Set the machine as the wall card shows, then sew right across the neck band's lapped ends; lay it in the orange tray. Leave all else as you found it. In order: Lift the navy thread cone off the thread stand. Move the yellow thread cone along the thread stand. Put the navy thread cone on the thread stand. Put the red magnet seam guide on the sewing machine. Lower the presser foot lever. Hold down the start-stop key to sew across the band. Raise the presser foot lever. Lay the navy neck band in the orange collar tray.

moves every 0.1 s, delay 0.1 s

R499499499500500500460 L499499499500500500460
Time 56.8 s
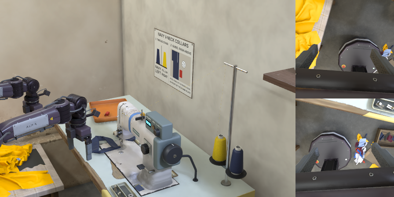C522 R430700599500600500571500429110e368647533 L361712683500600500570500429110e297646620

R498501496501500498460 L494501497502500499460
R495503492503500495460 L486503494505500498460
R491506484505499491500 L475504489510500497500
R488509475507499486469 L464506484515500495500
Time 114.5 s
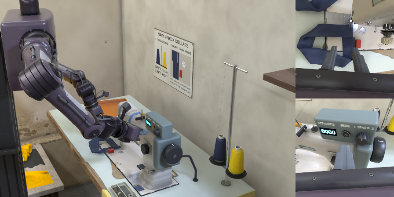C522 R497674594563542565572500430000e426588506 L444716684537591484539469413032e353639738

L512489520484506500500
L519489518483506499500
L524489516483506498500
L528489514484505498500
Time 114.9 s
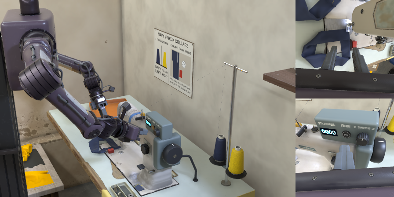C522 R497674595563542565572500430000e426588506 L449711693534584459532448420032e356634744

L530490514484505498500
L530490514484505497500
L530490513483505497500
L530490511483506497500
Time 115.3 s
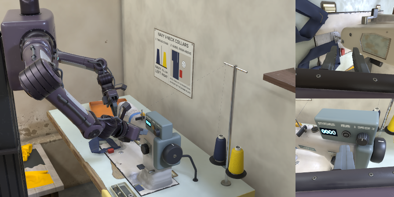C522 R497674595563542565572500430000e426588506 L462707699533570437524429434032e368638744

L531491508484505497500e552502497
L533495496485504497500e554496497
L535500485485503497500e558496490
L531505473488502497500e551502481
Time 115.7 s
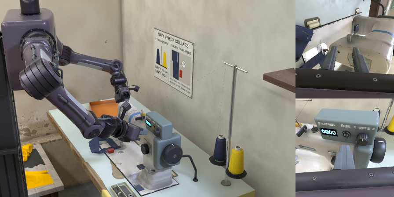C522 R497673595563542565572500430000e426588506 L477704701530550418516413453032e390639742

L526509464492501497500
L518509467495500498500
L511506477497499499500
L505503489
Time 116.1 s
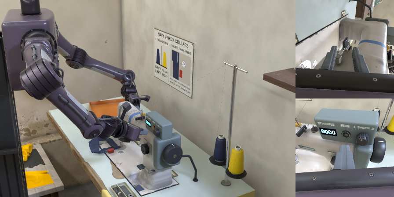C522 R497674595563542565572500430000e426588506 L489707687529536411511407466032e407640733

L501501497500500499500
hold
hold
hold
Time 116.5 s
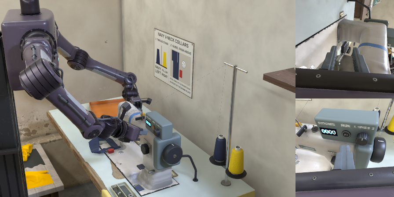C522 R497674595563542565572500430000e426588506 L491708684530535411510406467032e409641731

hold
hold
L498499501
hold
L498499500
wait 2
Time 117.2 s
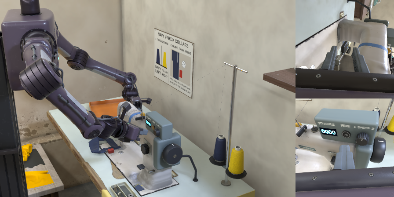C522 R497674595563542565572500430000e426588506 L491708685530535411511406467032e409641731

R500499503 L501501492
R503499506500499500500 L503504484
R505499508 L505507479500500501500
R505499508 L506509479501500501500
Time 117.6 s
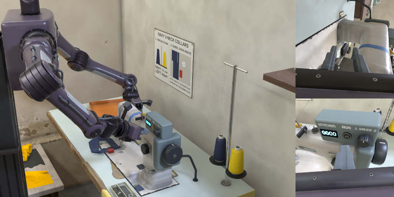C522 R498674596562542566572500431000e426589506 L492710680530535411511406467032e410642730

R504499507 L503512488506500502500
R503499506 L498515498511500504500
R501498505 L495517506514500505500
L493519510516500506500
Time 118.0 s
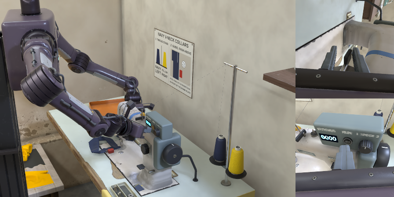C522 R500673599562542566572500431000e426593506 L493715676528546416515411457032e411644727

L491517514517500506500
L492513514516500505500
L493509512513500504500
L495505507509500502500
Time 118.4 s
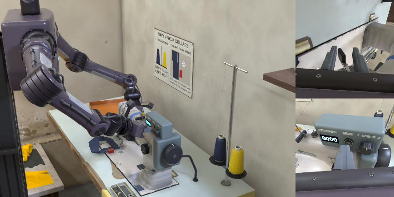C522 R500673600562542566572500431000e426593507 L490723681523567430522426436032e407643730

L496502504
hold
L499499500500500500500
hold
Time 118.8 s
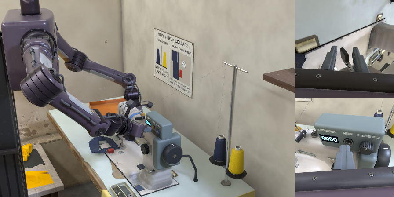C522 R500673599562542566572500431000e426593507 L489724683522571434523430432032e406643731

hold
R501500501
R504500503499500500500
R505499504
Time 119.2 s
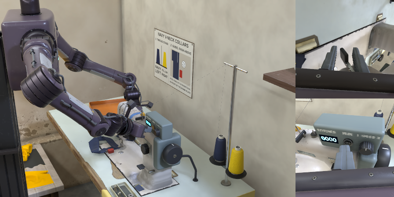C522 R501674600562542566572500431000e426594507 L489724683522571434523430432032e406643731

R504499503
R502499502
R500499501
R496499499
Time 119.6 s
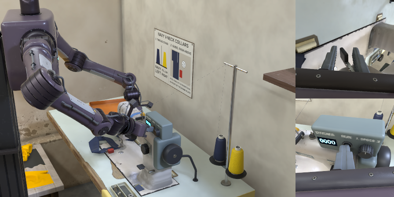C522 R502674601562543565573500431000e426595507 L489724683522571434523430432032e406643731

R492499496
R493499497
hold
hold
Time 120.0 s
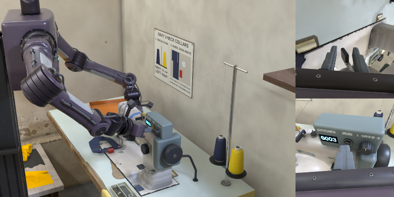C522 R501673599562543565572500431000e426593507 L489724683522571434523430432032e406643731

R498499500 L499499501
hold
hold
hold
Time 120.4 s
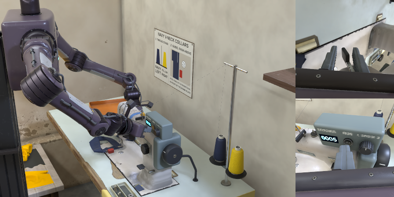C522 R500673599562543565572500431000e426593507 L489724683522571434523430432032e406643731

hold
hold
hold
hold
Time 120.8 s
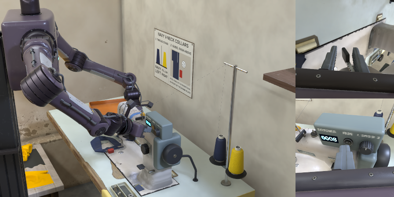C522 R500673599562543565572500431000e426593507 L489724683522571434523430432032e406643731

hold
hold
hold
hold
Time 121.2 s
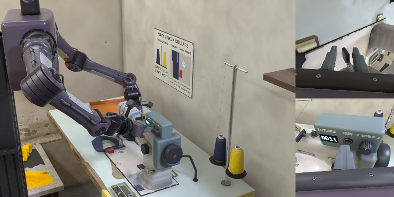C522 R500673599562543565572500431000e426593507 L489724683522571434523430432032e406643731

hold
hold
hold
hold
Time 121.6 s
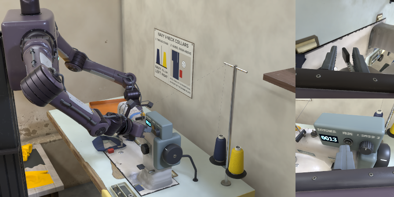C522 R500673599562543565572500431000e426593507 L489724683522571434523430432032e406643731

R499499501
R501499502
R504499503
R505500503
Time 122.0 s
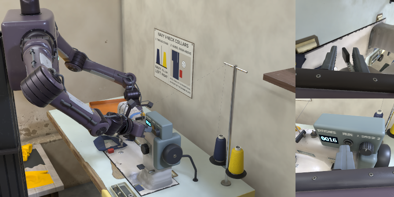C522 R501673600562543565572500431000e426594507 L489724683522571434523430432032e406643731

R504500503
R502499502
hold
R496499499
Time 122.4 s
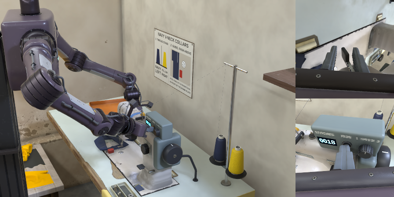C522 R503674600562543565573500431000e426595507 L489724683522571434523430432032e406643731

R491499495
R488499488
R487499483
R491499488
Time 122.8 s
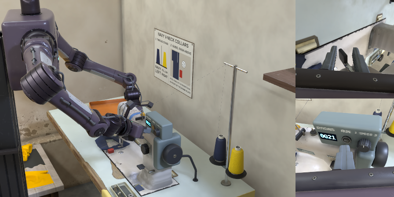C522 R499674597562543565572500431000e426591506 L489724683522571434523430432032e406643731

hold
hold
hold
hold
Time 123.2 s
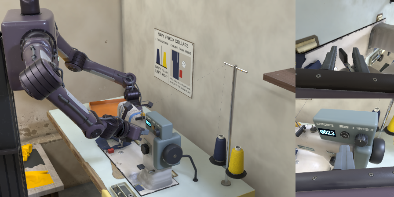C522 R498674595562543565572500431000e426588506 L489724683522571434523430432032e406643731

hold
hold
R497499501
hold
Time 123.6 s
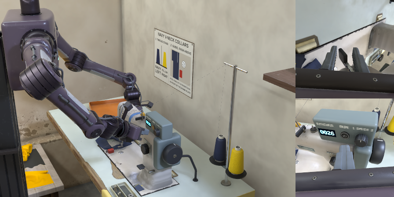C522 R498673595562543565572500431000e426588506 L489724683522571434523430432032e406643731

hold
hold
hold
hold
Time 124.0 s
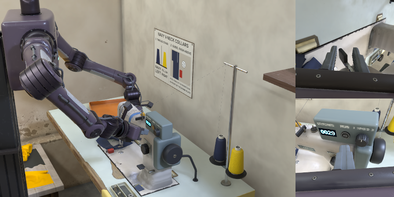C522 R498674595562543565572500431000e426588506 L489724683522571434523430432032e406643731

hold
hold
hold
hold
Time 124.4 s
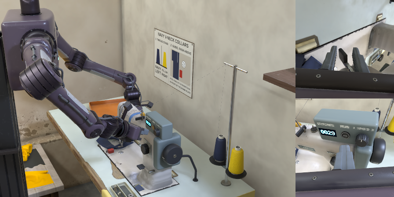C522 R498674595562543565572500431000e426588506 L489724683522571434523430432032e406643731

hold
hold
hold
hold
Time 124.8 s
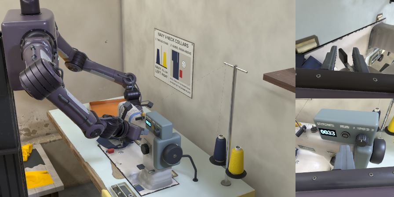C522 R498674595562543565572500431000e426588506 L489724683522571434523430432032e406643731

hold
hold
hold
hold
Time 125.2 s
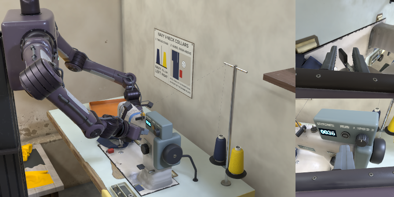C522 R498673595562543565572500431000e426588506 L489724683522571434523430432032e406643731

hold
hold
hold
hold
